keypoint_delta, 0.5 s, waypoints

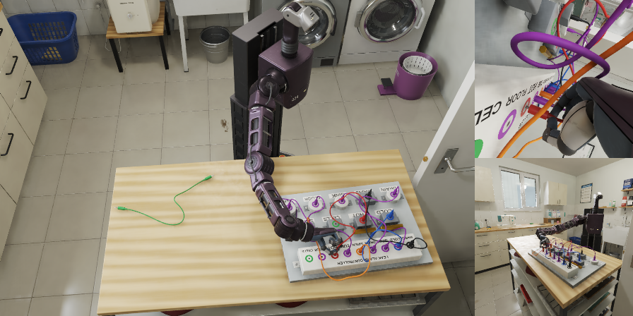R 301 1331 625, 60 42 -69, 77 -5 64, 0, tips 15 31 90, 16 44 91, 6 36 57, -8 34 51, -18 33 46. Base. Camera 1427, -2 79 61, 100 3 0

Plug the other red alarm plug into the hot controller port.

R500513500496501497503500503t503517489i504484488m500501496r500501496l500501497 B500500500
